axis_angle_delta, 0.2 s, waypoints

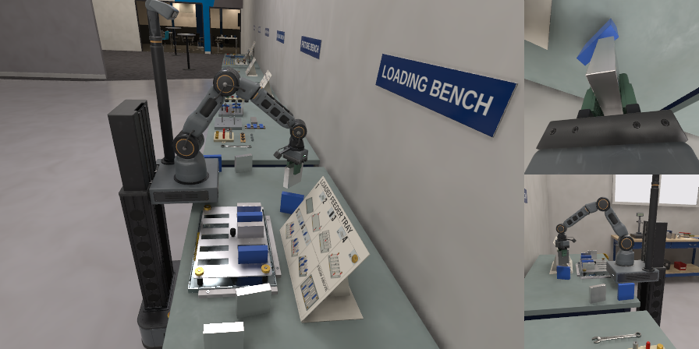R 515 -82 206, 0 0 -100, -63 78 0, 25. Base. Camera 213 -1177 779, 13 87 -47, 99 -12 4

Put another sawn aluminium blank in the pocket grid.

position: -3.3 -5.0 2.1; rotation: 0.00 0.00 -1.00 7.5; gripper: 0.0
base: 0.0 0.0 0.0
